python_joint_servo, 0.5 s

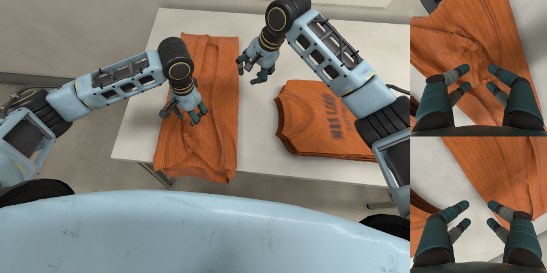R joints 58 24 -56 84 57 -93 -10, 557 -96 923, 16 13 -98, 53 83 19, 30, tips 19 -24 131, 19 23 131, -19 23 131, -19 -23 131. L joints 51 33 -66 109 62 -97 -54, 409 85 875, -2 -6 -100, 50 86 -6, 30, tips 18 23 131, 19 -23 131, -19 -23 131, -19 23 131. Torso joints 715. Base. Head 6 66. Camera 114 6 1391, 40 4 -91, 10 -99 0
right.servo_j([1.018, 0.420, -0.977, 1.469, 0.988, -1.619, -0.178])
right.gripper.move(0.030)
right.move_thumb(0.019, -0.024, 0.131)
right.move_index(0.019, 0.023, 0.131)
right.move_middle(-0.019, 0.023, 0.131)
right.move_ring(-0.019, -0.023, 0.131)
left.servo_j([0.884, 0.581, -1.150, 1.907, 1.075, -1.692, -0.938])
left.gripper.move(0.030)
left.move_thumb(0.018, 0.023, 0.131)
left.move_index(0.019, -0.023, 0.131)
left.move_middle(-0.019, -0.023, 0.131)
left.move_ring(-0.019, 0.023, 0.131)
torso.move(0.715)
base.move(0.000, 0.000, 0.000)
head.move(0.101, 1.151)

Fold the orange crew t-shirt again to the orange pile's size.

right.gripper.move(0.031)
left.servo_j([0.901, 0.505, -1.185, 1.844, 1.040, -1.711, -0.915])
head.move(0.101, 1.150)
